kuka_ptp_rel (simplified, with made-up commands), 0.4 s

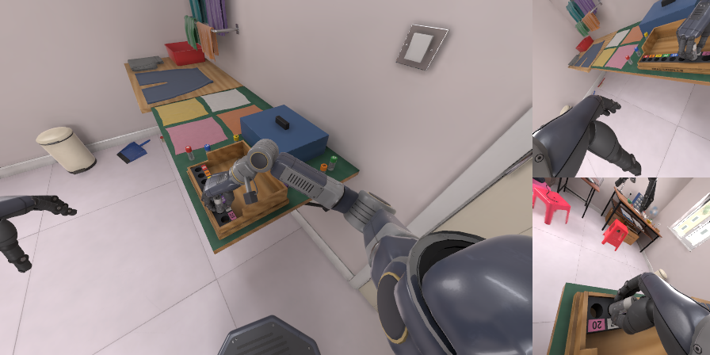R joints 31 57 -68 92 73 -69 -27, 485 5 63, 7 11 -99, 26 96 12, 18, tips 16 30 125, 23 63 125, 7 64 125, -10 41 61, -22 40 55. L joints 83 74 -57 111 83 -89 4, 420 340 193, 0 -1 -100, -96 29 0, 96, tips 15 12 123, 21 -106 124, 4 -106 125, -13 -107 122, -28 -104 102. Torso joints 455. Base. Camera 109 -24 557, 66 -21 -72, -31 -95 0

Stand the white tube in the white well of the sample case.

R: PTP_REL {A1 1.52, A2 -1.33, A3 -1.26, A4 3.31, A5 -3.69, A6 1.81, A7 0.12}
R: GRIP(3.7)
